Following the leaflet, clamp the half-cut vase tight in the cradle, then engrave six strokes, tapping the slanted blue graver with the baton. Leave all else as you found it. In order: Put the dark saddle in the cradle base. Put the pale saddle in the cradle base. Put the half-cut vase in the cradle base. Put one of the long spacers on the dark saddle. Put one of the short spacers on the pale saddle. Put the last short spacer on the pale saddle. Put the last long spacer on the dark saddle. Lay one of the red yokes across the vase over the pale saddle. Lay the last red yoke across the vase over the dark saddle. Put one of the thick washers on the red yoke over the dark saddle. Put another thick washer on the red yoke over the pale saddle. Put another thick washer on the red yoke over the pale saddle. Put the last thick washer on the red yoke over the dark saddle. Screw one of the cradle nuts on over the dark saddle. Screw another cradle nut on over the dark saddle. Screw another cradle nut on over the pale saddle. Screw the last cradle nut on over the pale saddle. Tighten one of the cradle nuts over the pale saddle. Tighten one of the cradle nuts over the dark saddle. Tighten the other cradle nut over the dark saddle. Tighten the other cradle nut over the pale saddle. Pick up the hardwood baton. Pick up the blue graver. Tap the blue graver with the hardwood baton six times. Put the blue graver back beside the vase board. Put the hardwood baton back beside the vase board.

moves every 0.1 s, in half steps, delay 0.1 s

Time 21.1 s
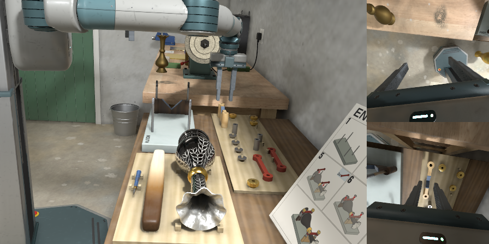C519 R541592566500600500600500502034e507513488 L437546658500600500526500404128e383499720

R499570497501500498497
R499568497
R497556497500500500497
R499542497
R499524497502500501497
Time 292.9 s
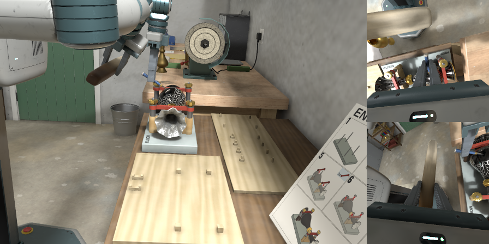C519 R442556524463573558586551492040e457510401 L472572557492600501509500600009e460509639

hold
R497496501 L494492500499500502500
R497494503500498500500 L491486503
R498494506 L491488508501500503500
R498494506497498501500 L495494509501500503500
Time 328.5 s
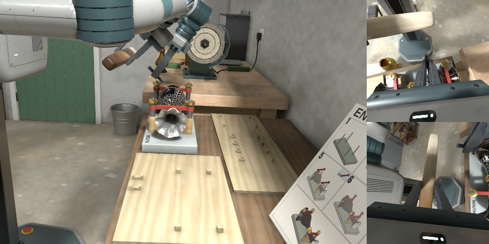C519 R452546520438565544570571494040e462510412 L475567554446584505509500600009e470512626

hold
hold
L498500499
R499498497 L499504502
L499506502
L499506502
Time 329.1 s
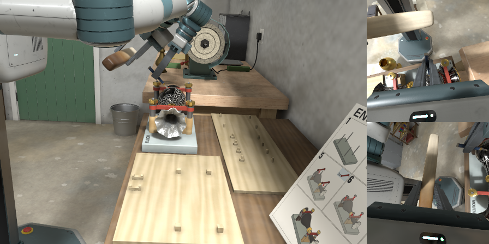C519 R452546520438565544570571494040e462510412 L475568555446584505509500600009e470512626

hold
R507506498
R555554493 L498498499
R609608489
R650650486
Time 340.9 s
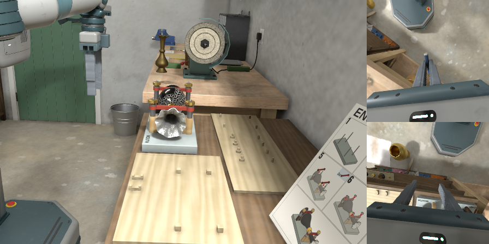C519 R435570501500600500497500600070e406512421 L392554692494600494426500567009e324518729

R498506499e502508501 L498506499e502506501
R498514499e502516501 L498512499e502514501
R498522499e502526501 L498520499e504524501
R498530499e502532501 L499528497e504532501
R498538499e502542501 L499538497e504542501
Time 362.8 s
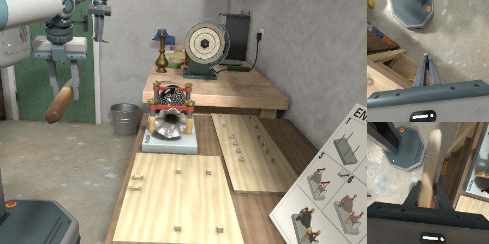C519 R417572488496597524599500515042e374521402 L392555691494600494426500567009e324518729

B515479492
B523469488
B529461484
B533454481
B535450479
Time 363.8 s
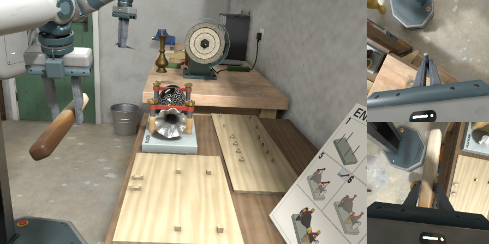C519 R436573435499597525600500504042e382521352 L435554639493600495434500575009e373517682

B515479491
B507489495
hold
hold
hold
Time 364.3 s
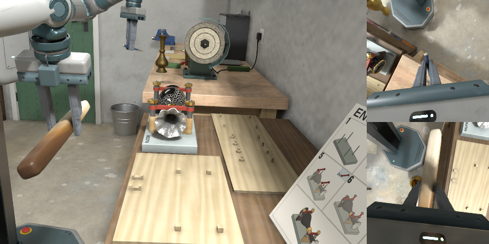C519 R438572424500597524600500501042e383520345 L441554629494600495436500577009e379518676

hold
hold
hold
hold
hold
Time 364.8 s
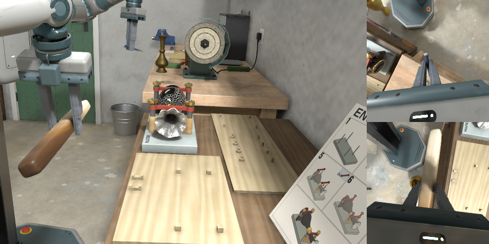C519 R438573424500597524600500501042e383521345 L442554629493600495436500577009e379517676

hold
hold
R519502506
R544508514
R576516525
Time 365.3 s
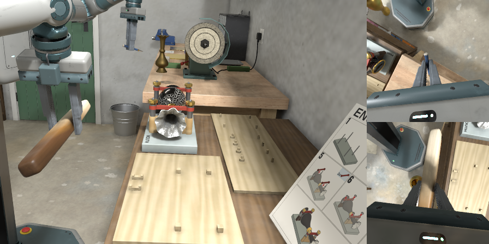C519 R440573425500597524600500501042e386522346 L441554629494600495436500577009e379517676

R599520530
R615524535
R622526540
R622528540e608522556
R622530540499500497500
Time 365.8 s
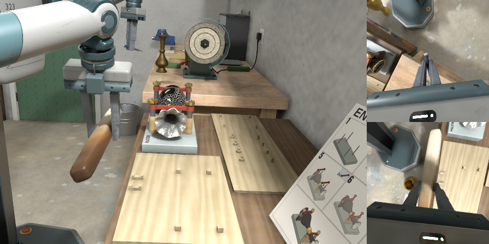C519 R465579433499597524600501502042e409528355 L442555629493600495436500577009e379517676

R615544535
R604562530
R575584520
R549596512
R524592504
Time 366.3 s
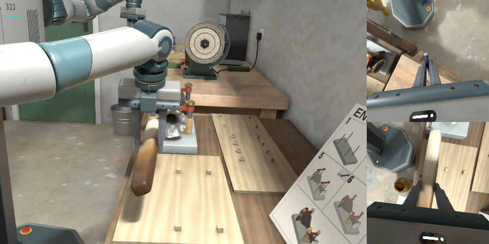C519 R485594439499597524600501502042e423536366 L442555629493600495436500577009e379518676

R511578499
R505556497
R501540498
R501530498
R499524497500500500510
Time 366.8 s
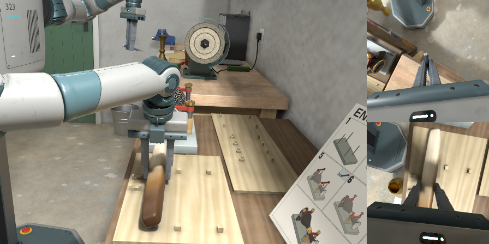C519 R487606439499597524600500502042e423542368 L442555629494600495436500577009e379518676

R499514497500500500509
hold
R496502499
hold
hold
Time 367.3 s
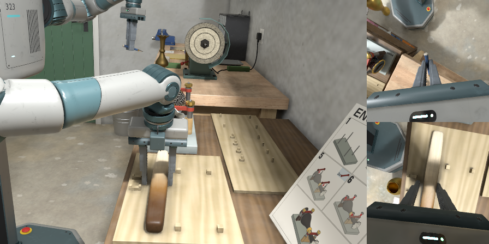C519 R487609439499597524600500502051e423543368 L442555629493600494436500577009e379517676

R498482499
R498464499
R499450497
R497450495504500499500
R497454495516500501500
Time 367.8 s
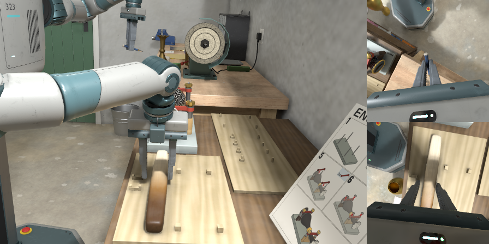C519 R487603439500597524600500502051e423540367 L442555629493600495436500577009e379518676

R497460495529500501500
R498466493540500500500
R499468491542500501500
R499470491540500500500
R501472492536500499500
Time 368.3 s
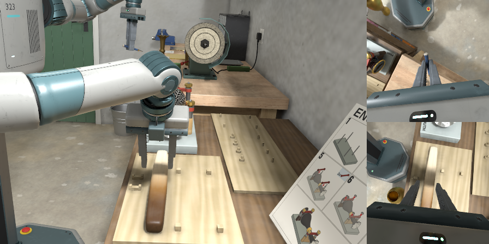C519 R487595438499586550600500502051e415541362 L442554629494600494436500577009e379518676

R500480494525500500500
hold
hold
hold
hold
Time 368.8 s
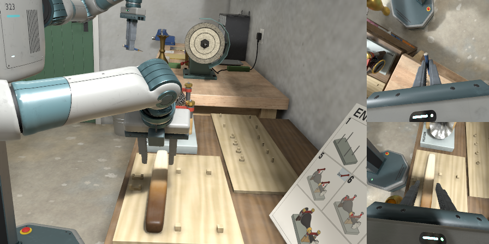C519 R487593437499582558600500502051e412543361 L442555629493600495436500577009e379517676

hold
hold
R494500498
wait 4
R500512500
R503526499
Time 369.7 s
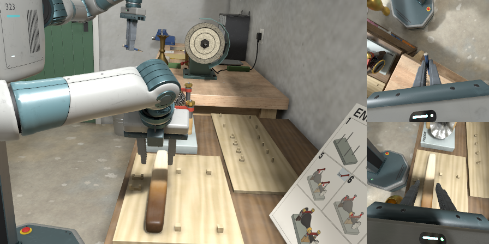C519 R487593437499582557600500502051e412543361 L442555629493600495436500577009e379517676

R506542500
R506550500e509518511
R504554499e505518510
R501550498
R501540498
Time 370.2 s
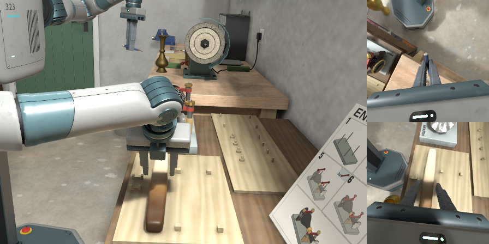C519 R488603437498582558600500502051e412547362 L442554629494600495436500577009e379517676

R499528497
R498516499
hold
hold
R498498499500498500460
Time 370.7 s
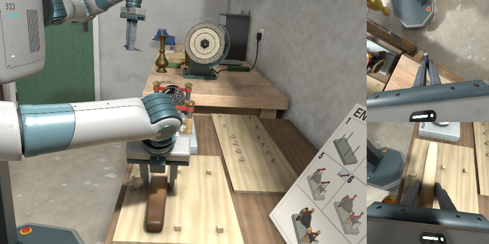C519 R488608437499582558600500502051e412548363 L442555629493600495436500577009e379517676

R498498499500498500460
R498498499500500500460
R498498499501500498490
R498498499501500498490
R498498499500500500490
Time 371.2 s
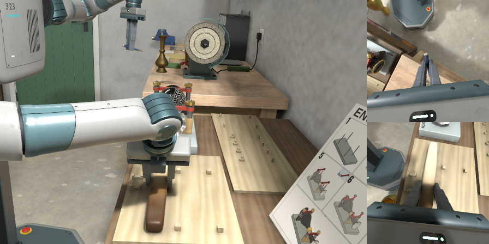C519 R488608437499582558600500503040e412548363 L442555629493600495436500577009e379517676

hold
hold
hold
hold
L506498477499506504500
R498496499 L514496450498512508500
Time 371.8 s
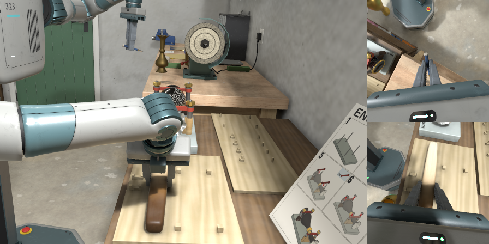C519 R488608437498582557600500503040e412548363 L442555628493600494437500577009e380517676

R498478499 L526494416496522513500
R498458499 L534494391494528517500
R494436498 L539494376493532521500
R485422501 L540492372493532521500
R464412507501502509500 L540492370491532520500
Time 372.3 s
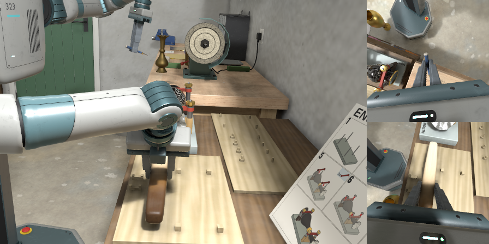C519 R487597437499582557600500502040e412545362 L451554604477597494456495590009e408509671

R441406514502502520500 L538492371491532520500e662464431
R420404520501502528500 L540492372491532520500e656468421
R408402524502502532500 L540492372491532520500e653470407
R407404539501504534500 L542492373491532520500e648478395
R410408555501504534500 L540492372493532521500e640486388
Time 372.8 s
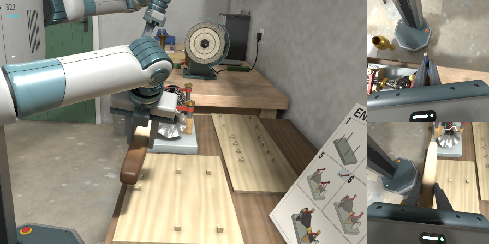C519 R470578443484580558598521499040e411537358 L460552576460592497480495598009e442502654

R421414575501504534500 L540494378493532521500e626490386
R432420591502502532500 L539500388492530518500
R444428606503502530500e565484538 L538512411492528516500
R456436616501502528500e575486548 L534526435493524515500
R464442623502502526500e582488558 L530542461494518511500
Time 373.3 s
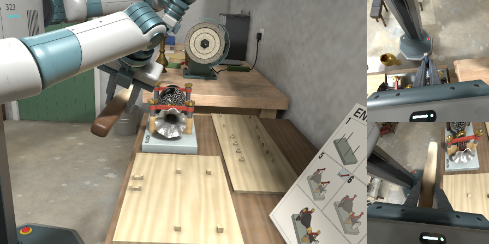C519 R458562464468574559591542497040e421532363 L468555555448585503502498600009e464502631

R471446627503502524500 L526550479495514509500
R473450628503502524500 L519548494498510506500
R475450627501504521500 L513538498499508504500
R476450625501504521500 L506522500
R476450625501504521500
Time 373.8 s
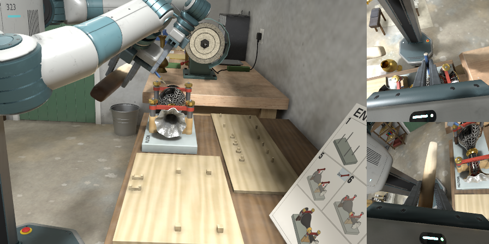C519 R454553488458568560583556495040e438530379 L472563553444583505508500600009e469508625

R474450624503502522500
R475454620501502521500
R477458608502502520500e555488581
R482462593501504517500
R486470569502504513500 L498498499
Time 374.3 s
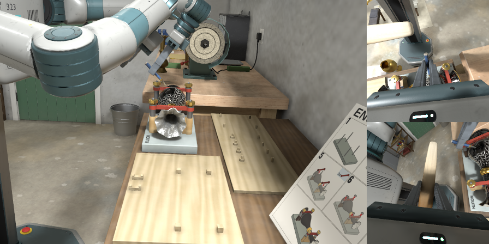C519 R449544513449560561573568494040e452527397 L472563554444583505508500600009e469508625

R488476549501502509500
R493486527
hold
R497496501
hold
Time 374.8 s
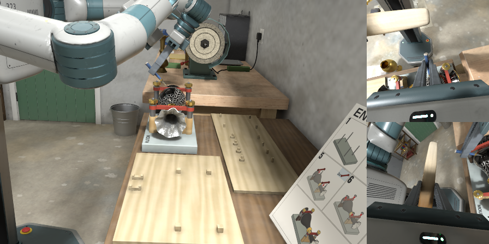C519 R448541520447558562571571494040e455527402 L472564554444583505508500600009e469508625

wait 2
R502504501 L506508502
R507512504 L511516504
R511518506 L513522504
R511520506 L511518504
R511518504502502501500 L507516504
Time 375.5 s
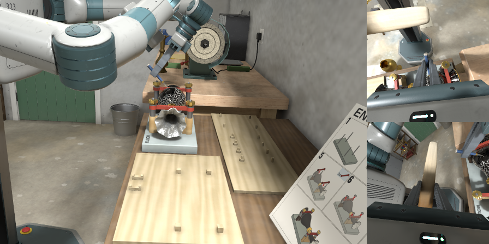C519 R450544521447558562571571494040e455528404 L474566554444583505508500600009e469510625

R510514503 L503512503
L499506502
R511512499500500500500
R556558495
R613612491
